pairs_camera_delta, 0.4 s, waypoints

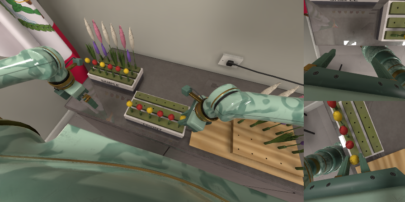R 124 71 482, -29 32 90, 50 -75 43, 27. L -284 -9 511, 3 45 89, 85 46 -27, 110. Base. Camera 640, 0 -50 -86

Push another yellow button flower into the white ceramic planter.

R: position x=+1 y=+5 z=+8 rotation rx=+0.0 ry=+0.1 rz=+0.0 grip=-5 | base forward=+0 left=+0 turn_left=+0.0
